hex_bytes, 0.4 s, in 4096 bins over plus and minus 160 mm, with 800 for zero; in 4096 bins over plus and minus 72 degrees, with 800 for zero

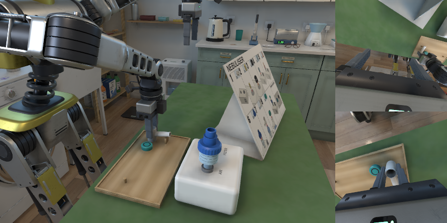R -48 393 671, 0 100 0, 35 0 94, 28. L 84 133 887, 0 100 0, -31 0 -95, 110. Camera 1251, 0 43 90, 100 -1 0

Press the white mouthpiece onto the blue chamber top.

75177159E800800800D92800800800800800800000
